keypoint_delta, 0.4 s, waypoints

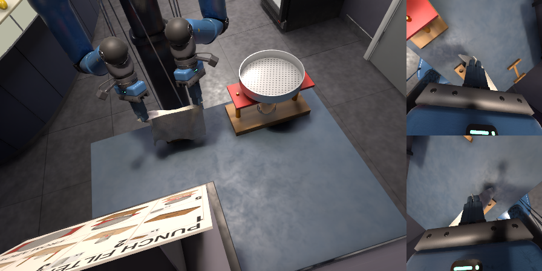R -287 634 486, 10 93 -35, -86 26 44, 2. L -105 634 535, 10 93 -36, -50 -27 -82, 2. Base. Camera 886, -11 84 53, 99 13 0

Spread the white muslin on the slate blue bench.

R501503496496501503504499499 L501503496497500497502502505 B500500500
